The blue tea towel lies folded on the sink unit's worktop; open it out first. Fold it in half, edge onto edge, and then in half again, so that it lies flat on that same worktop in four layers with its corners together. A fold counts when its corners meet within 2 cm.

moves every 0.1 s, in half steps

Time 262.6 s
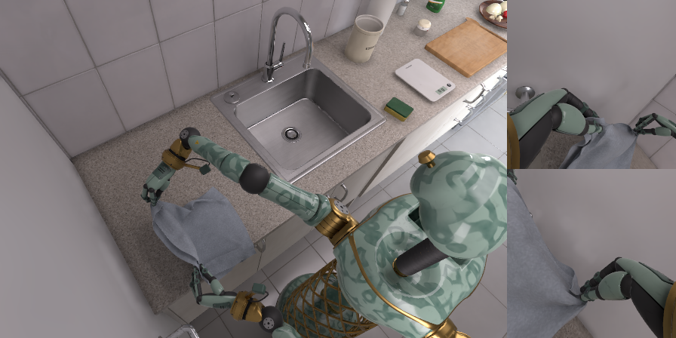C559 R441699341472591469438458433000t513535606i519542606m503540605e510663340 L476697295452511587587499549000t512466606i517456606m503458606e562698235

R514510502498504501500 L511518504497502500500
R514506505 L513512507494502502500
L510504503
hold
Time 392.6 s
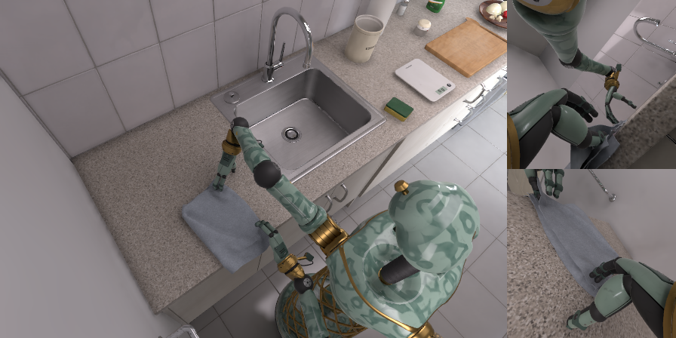C559 R488735380500600500448501414070t513498605i518580605m503580605e518680353 L517732336442545568528590466027t513481605i518442605m503441605e566737245

hold
hold
Lt500514500
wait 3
R503502498 Lt500513500
R503504498
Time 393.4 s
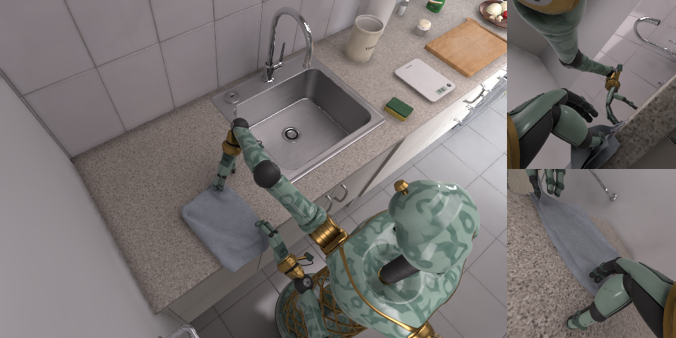C559 R488736380500600500448500414070t513498605i518580605m503580605e518680353 L517732336442545568528590466027t513481604i518442605m503441605e566737245

R503504500
R500504503 Lt499513501
R496504505
R493502508 Lt499512501
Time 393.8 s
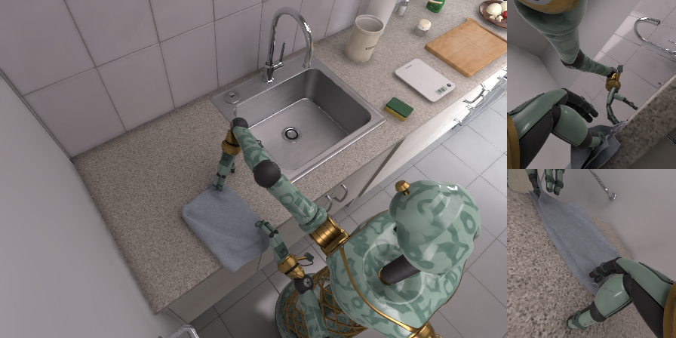C559 R487736380500600500448500414070t513498605i518581605m503581605e518681354 L517732336442544568528590466027t513481605i518442605m503441605e566737245

R493502508m500500501
R495504509
R495504509
hold
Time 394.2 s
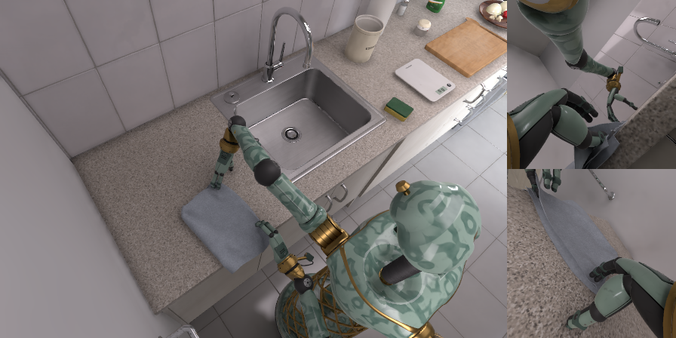C559 R486736382500600500449500414071t513498605i518581605m504582605e518684357 L517732336442544568528590466027t513481605i518442605m503441605e566737245

hold
Rm499498500 Lt499512501
L503506500
hold
R496504505 Lt499512500
R495502509i499500501
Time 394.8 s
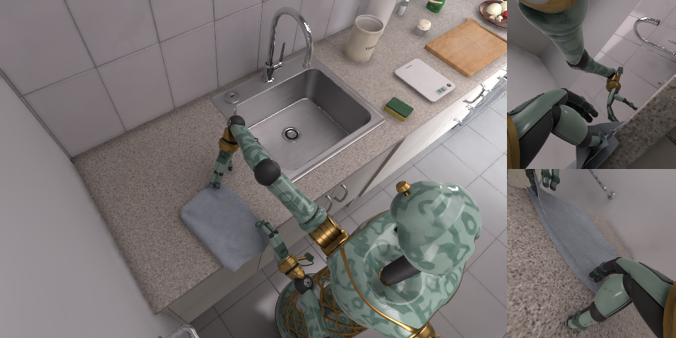C559 R485736383500600500449500414070t513498605i518581605m504581605e518684357 L517733336442545568528590466026t512480605i518442605m503441605e566737245

R493504511
R493504511m499498501
R495504509503502500500 Lt500512501
R495504509i499498500
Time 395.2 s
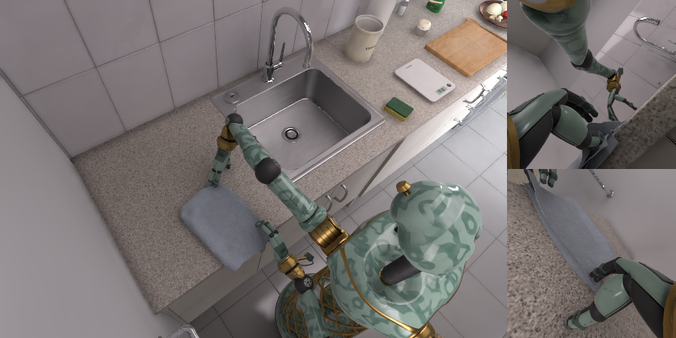C559 R484736384500600500449500414071t513498605i518582606m504582606e519687360 L517733336442545568528590466026t512480604i518442605m503441605e566737246

R496504508m498497500
hold
Ri500498500 L502506499
Ri500498499m498497500
R503498500500500500500
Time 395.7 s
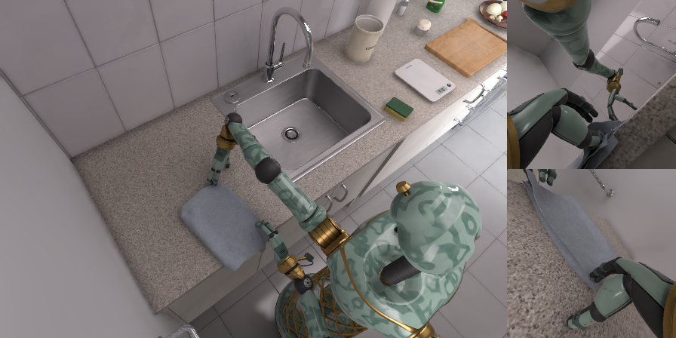C559 R483736385500600500449500414070t513498605i517580605m503580605e519688361 L517733336442545568528590466025t513479605i518442605m503441605e566737246

R504490499
R506484495502502499500m500499500
R519486485i500501501m501502500
R531494478 L503504500
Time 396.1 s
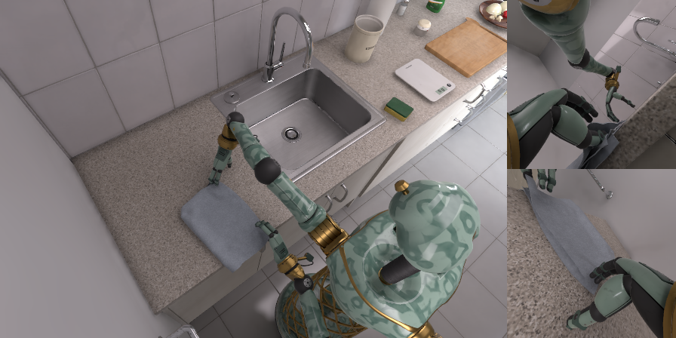C559 R485734383500600501448500415069t513498605i517580605m503579605e519685358 L517733336442545568528589465025t513479605i518442605m503441605e566737245

R526504482m501502500 Lt500513500
R514512489
R506510495
Lt500513501
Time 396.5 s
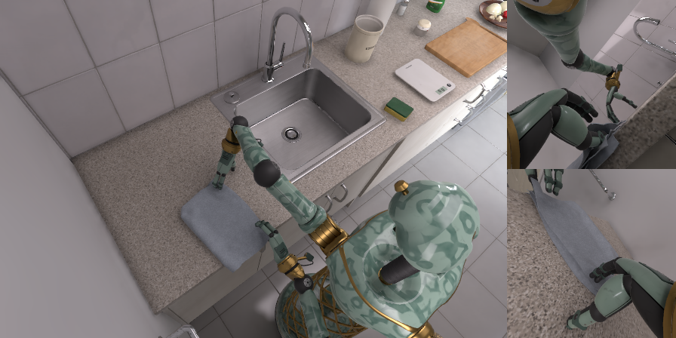C559 R488735381500600501448501415070t513498605i517580606m503580605e518682354 L517733336442545568528589465026t513480604i518442605m503441605e566737245

hold
L502504499
hold
R503502498
R503506498
R503506498
R503504500
